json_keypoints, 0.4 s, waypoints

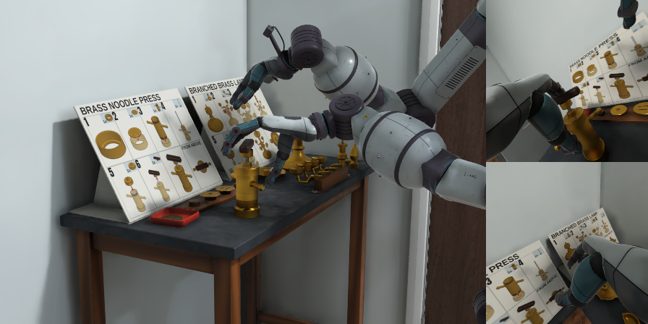R 754 -122 243, 65 18 -74, 27 -96 0, 45, tips 22 13 153, 21 103 154, 9 54 93. L 682 137 132, 58 13 -80, -77 -22 -60, 107, tips 21 6 153, 30 -122 155, 5 -122 154. Camera 458 1671 480, 15 -96 -22, -99 -15 0
{"right": {"points": [676.3, -144.2, 331.5, 745.7, -91.0, 243.1, 763.1, -153.8, 243.0], "thumb": [21.6, 13.1, 153.1], "index": [21.5, 103.2, 154.4], "middle": [8.7, 54.2, 92.7]}, "left": {"points": [611.7, 121.6, 228.1, 632.7, 123.0, 93.9, 730.8, 151.6, 170.0], "thumb": [21.0, 5.7, 153.0], "index": [30.0, -122.1, 154.9], "middle": [5.5, -122.0, 154.3]}}

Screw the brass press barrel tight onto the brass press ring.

{"right": {"points": [676.5, -144.2, 331.7, 745.9, -90.9, 243.3, 763.3, -154.0, 243.2], "thumb": [21.6, 12.9, 153.1], "index": [21.5, 103.4, 154.4], "middle": [8.7, 54.0, 92.3]}, "left": {"points": [608.2, 121.2, 225.2, 635.4, 123.9, 89.3, 733.7, 159.8, 180.7], "thumb": [21.9, 17.4, 149.9], "index": [30.0, -133.1, 151.7], "middle": [5.4, -133.9, 152.3]}}
